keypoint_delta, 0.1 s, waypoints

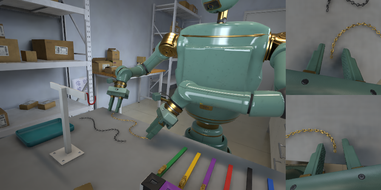R -142 311 790, -19 86 -47, -92 1 39, 33. L 41 310 557, -60 80 -1, -1 1 100, 33. Camera 1085, 1 27 96, 100 -4 0

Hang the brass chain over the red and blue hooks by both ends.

R499512495499499498499498498 L493511499498499500498499500
